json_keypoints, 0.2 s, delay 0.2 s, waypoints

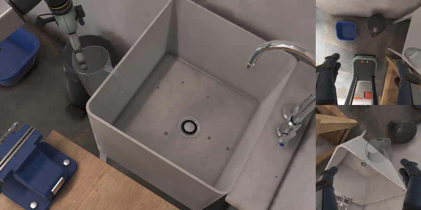R 519 -371 990, 10 -26 -96, 73 68 -11, 126, tips 0 -79 141, 12 79 142, -12 79 142. L 623 -47 1034, 0 0 -100, 0 -100 0, 126, tips 0 75 145, 12 -74 147, -12 -74 147. Camera -1 -817 1954, 44 15 -89, 52 -85 11
{"right": {"points": [507.6, -340.0, 1105.3, 465.8, -420.3, 997.9, 572.3, -321.6, 982.0], "thumb": [0.0, -79.3, 141.2], "index": [11.5, 79.1, 142.0], "middle": [-11.5, 79.1, 142.0]}, "left": {"points": [623.3, -47.0, 1154.2, 623.3, -119.9, 1034.1, 623.4, 26.2, 1034.3], "thumb": [0.0, 75.2, 145.4], "index": [11.5, -74.1, 146.5], "middle": [-11.5, -74.1, 146.5]}}

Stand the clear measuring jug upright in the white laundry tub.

{"right": {"points": [550.5, -283.1, 1033.6, 483.8, -347.5, 928.0, 627.4, -321.1, 922.3], "thumb": [0.0, -87.5, 137.6], "index": [11.5, 85.9, 139.1], "middle": [-11.5, 85.9, 139.1]}, "left": {"points": [623.6, -47.8, 1154.7, 623.6, -120.8, 1034.7, 623.6, 25.3, 1034.8]}}
